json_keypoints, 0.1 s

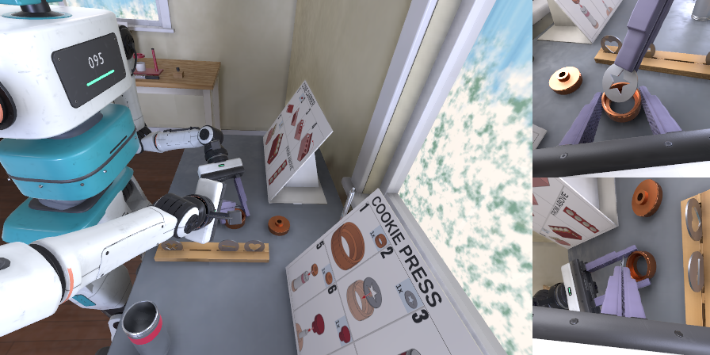R 412 -39 882, 22 75 -62, -16 -60 -78, 1. L 421 -17 820, 38 -73 -57, -89 -47 0, 61. Base. Camera 500 -526 1368, 1 79 -61, 100 4 6
{"right": {"points": [384.9, -129.1, 956.9, 413.5, -32.9, 890.3, 410.0, -45.6, 873.8]}, "left": {"points": [375.5, 69.6, 889.0, 385.5, -36.2, 820.2, 457.2, 1.4, 820.3]}, "base": [0.0, 0.0, 0.000]}

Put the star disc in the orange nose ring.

{"right": {"points": [386.0, -130.9, 945.1, 416.8, -31.7, 884.1, 413.4, -42.7, 867.8]}, "left": {"points": [375.6, 69.4, 888.6, 390.1, -34.1, 819.8, 452.9, -1.1, 819.9]}, "base": [-0.1, 0.0, 0.000]}
